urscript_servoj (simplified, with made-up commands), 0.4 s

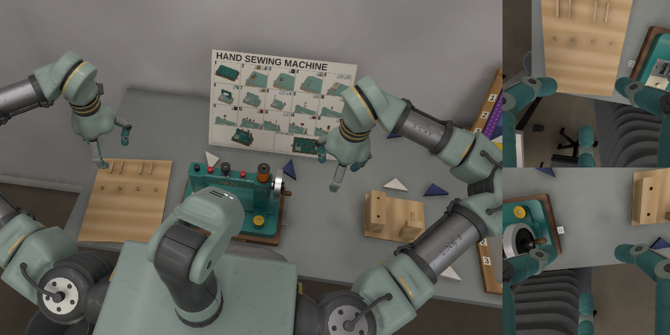R joints 106 50 -85 120 -115 120 -21, 413 -221 275, 4 4 -100, -62 -78 -6, 70, tips 0 -43 147, 37 21 147, -37 21 147. L joints 125 62 -114 116 -108 109 -33, 409 332 255, 0 0 -100, 66 -75 0, 70, tips 0 43 146, 37 -22 146, -37 -22 146. Torso joints 409. Base. Camera -129 -91 1047, 56 7 -83, 14 -99 1
right: servoj([1.8460, 0.8812, -1.4748, 2.0946, -2.0074, 2.0941, -0.3737])
right: rq_move(130)
right: set_thumb([0.000, -0.043, 0.147])
right: set_index([0.037, 0.021, 0.147])
right: set_middle([-0.037, 0.021, 0.147])
left: servoj([2.1885, 1.0878, -1.9976, 2.0304, -1.8856, 1.9051, -0.5843])
left: rq_move(129)
left: set_thumb([0.000, 0.043, 0.146])
left: set_index([0.037, -0.022, 0.146])
left: set_middle([-0.037, -0.022, 0.146])
set_torso([0.409])
set_base([0.000, 0.000, 0.0000])

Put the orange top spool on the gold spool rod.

right: servoj([1.9021, 1.0990, -1.6041, 2.0344, -2.0587, 2.1460, -0.6929])
right: set_middle([-0.038, 0.021, 0.146])
left: servoj([2.1877, 1.0868, -1.9980, 2.0287, -1.8859, 1.9048, -0.5853])
set_base([0.000, 0.000, -0.0001])
